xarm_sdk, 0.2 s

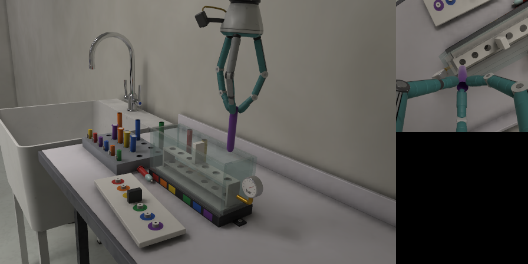R 484 -555 254, -1 0 -100, 97 26 -1, 12, tips 0 -12 199, 11 7 199, -11 6 199. Base. Camera -109 -895 411, 77 56 -30, 60 -80 5
arm.set_servo_cartesian([483.7, -554.6, 253.9, -179.5, -0.4, 105.0])
arm.set_gripper_position(57)
arm.move_thumb(0.0, -11.9, 199.2)
arm.move_index(10.8, 6.7, 199.1)
arm.move_middle(-10.8, 5.7, 199.1)
base.move(0.0, 0.0, 0.0)

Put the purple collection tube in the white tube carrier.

arm.set_servo_cartesian([483.6, -554.0, 248.6, -179.7, -0.3, 105.0])
arm.set_gripper_position(0)
arm.move_thumb(0.0, -6.3, 197.0)
arm.move_index(2.2, 2.4, 196.1)
arm.move_middle(-2.4, 1.5, 196.1)
